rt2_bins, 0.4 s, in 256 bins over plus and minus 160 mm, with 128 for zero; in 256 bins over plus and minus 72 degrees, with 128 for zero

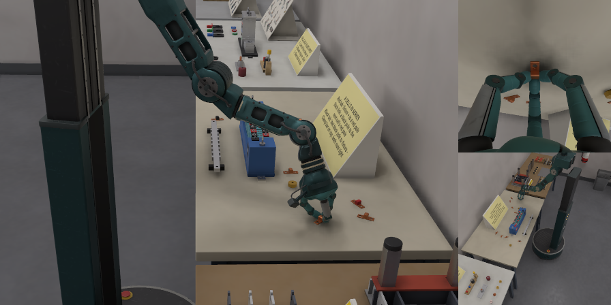R 573 -49 19, 23 25 -94, -34 93 17, 5, tips 0 -14 151, 13 8 151, -3 1 150. Base. Camera 495 -1419 856, -12 89 -44, 99 15 3

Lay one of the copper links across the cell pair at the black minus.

0 111 164 160 127 130 138 255 128 128 128 128 128 128 127 128 129 128 128 128
